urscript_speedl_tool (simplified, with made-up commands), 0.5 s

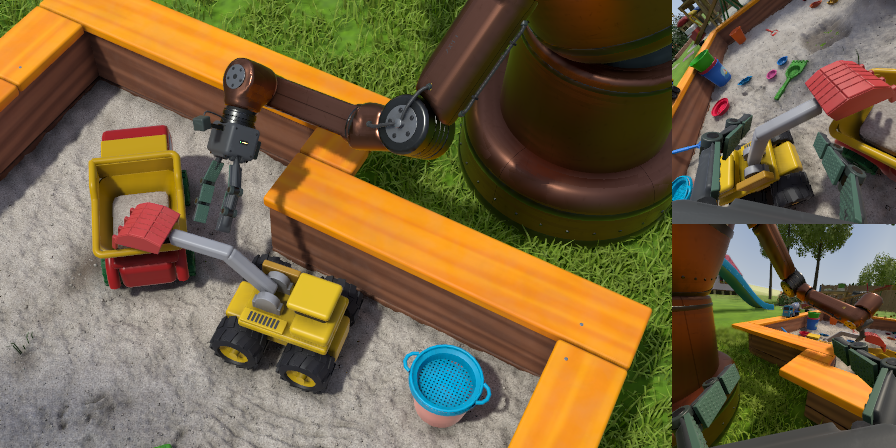R 141 1267 1536, 10 7 -99, -94 -33 -12, 138. L -206 1355 980, -25 59 -77, -50 60 62, 100. Camera 1667, 2 81 58, 100 -2 0

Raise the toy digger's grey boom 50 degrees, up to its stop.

right: speedl(in_tool([0.000, 0.000, 0.000, 0.00, 0.00, 0.00]), a=5)
right: rq_move(0)
left: speedl(in_tool([0.002, -0.001, 0.121, 0.09, 0.10, -0.12]), a=5)
left: rq_move(70)
